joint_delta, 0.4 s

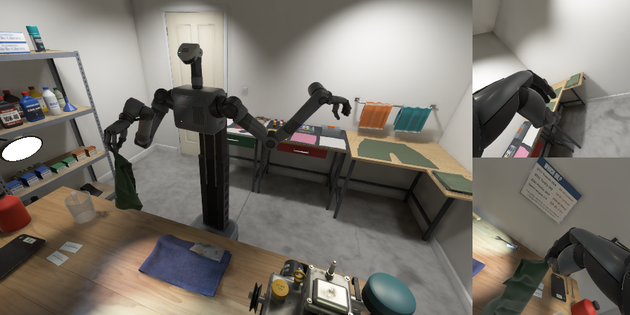R joints 25 21 -25 133 1 -97 36, 544 -117 483, 33 2 -94, 94 5 33, 0, tips 17 51 119, 24 56 124, 6 57 126, -13 50 121. L joints -14 45 101 100 -18 -88 17, -158 785 574, -25 35 -90, 52 -74 -43, 30, tips 17 -24 124, 26 -70 125, 6 -70 124, -15 -70 121. Torso joints 854. Base. Camera 1103 692 924, -80 -34 -49, -40 92 2

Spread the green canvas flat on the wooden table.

R500500500499500500500500t505522487i498480490m500488494 L545482416528538508501500t500500500 B500500500
